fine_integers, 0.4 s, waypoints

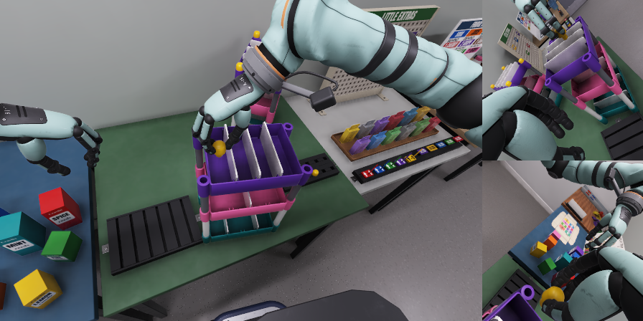R 396 122 1159, -1 4 -100, -11 99 4, 13, tips 16 29 103, 19 56 105, 3 53 103. L 402 338 1139, 0 0 -100, -42 91 0, 21, tips 13 -22 104, 18 -56 105, 3 -56 105. Base. Camera 154 175 1437, 58 -22 -79, -22 -97 11
39563,12224,115894,1742,-31302,-672,1275,1582,2902,10315,1931,5591,10474,276,5283,10336,40175,33835,113864,-6754,30655,39,2121,1250,-2234,10432,1817,-5600,10524,308,-5631,10476,0,0,0

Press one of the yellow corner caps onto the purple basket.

38200,15180,111689,2633,-31283,-763,0,1606,5274,9162,1791,4288,10055,369,4206,9774,40179,33820,113869,-6751,30650,27,2104,1230,-2215,10433,1815,-5620,10528,310,-5650,10483,-13,3,1
